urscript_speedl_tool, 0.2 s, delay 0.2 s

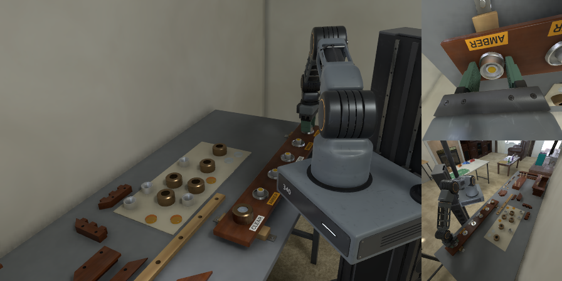R 370 608 1298, 0 100 -1, -51 0 -86, 50. Base. Camera 1474, -3 45 89, 100 6 0

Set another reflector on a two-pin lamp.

speedl(in_tool([-0.010, 0.012, -0.053, 0.00, 0.00, 0.00]), a=5)
rq_move(112)
set_base([0.000, 0.000, 0.00])
